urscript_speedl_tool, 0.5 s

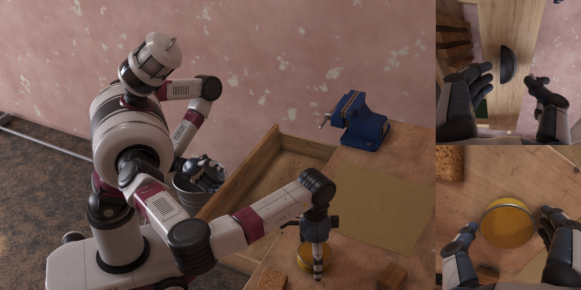R 149 1058 936, 0 100 0, 2 0 100, 112, tips 0 -66 145, 23 63 147, 0 64 147, -23 63 146. L -108 1190 1436, 86 1 -52, 0 -100 -1, 55, tips 0 37 145, 23 -36 146, 0 -35 146, -23 -36 147. Camera 1240, -6 59 81, 100 10 0

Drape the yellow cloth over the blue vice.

speedl(in_tool([0.000, 0.000, -0.021, 0.00, 0.00, 0.00]), a=5) # right
rq_move(28) # right
set_thumb([0.000, 0.003, 0.000]) # right
set_index([0.000, 0.000, 0.000]) # right
set_middle([0.000, 0.000, 0.000]) # right
set_ring([0.000, 0.000, 0.000]) # right
speedl(in_tool([0.000, 0.000, 0.000, 0.00, 0.00, 0.00]), a=5) # left
rq_move(142) # left
set_thumb([0.000, 0.000, 0.000]) # left
set_index([0.000, 0.000, 0.000]) # left
set_middle([0.000, 0.000, 0.000]) # left
set_ring([0.000, 0.000, 0.000]) # left
